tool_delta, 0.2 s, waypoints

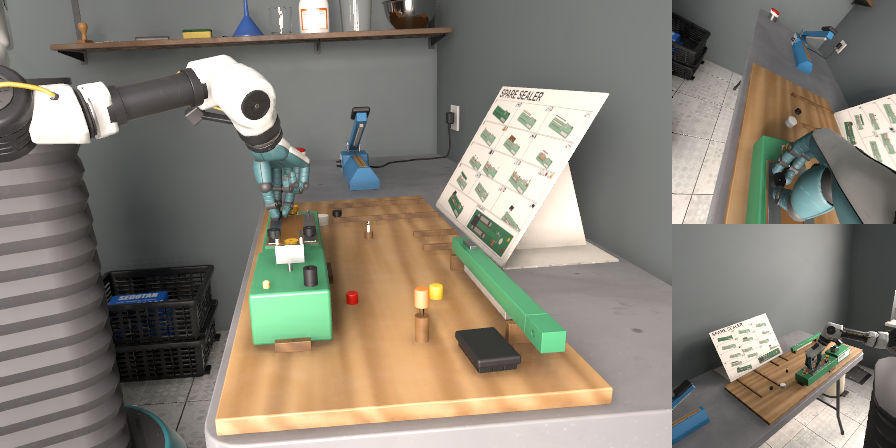R -110 223 904, -1 100 0, 36 1 93, 8, tips 12 35 124, 24 59 126, 6 56 124, -10 40 62, -21 39 56. Base. Camera 315, -1 27 96, 100 5 0

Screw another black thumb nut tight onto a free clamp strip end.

R502501500499499545492t507529488i496484494m499488494r500500497l500500498 B500500500
